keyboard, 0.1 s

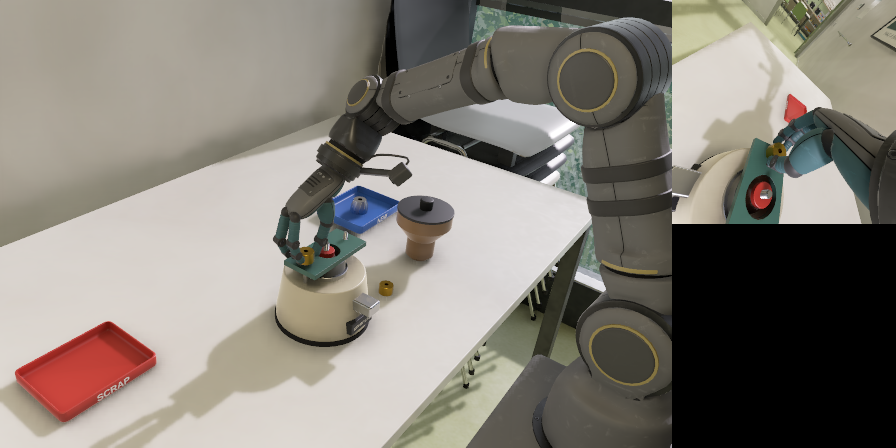R -13 457 711, 0 100 0, -84 0 -55, 15, tips 13 25 104, 19 52 105, 5 53 105. Base. Camera 1334, 3 50 87, 100 -6 0

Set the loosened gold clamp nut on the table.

> q11 x15
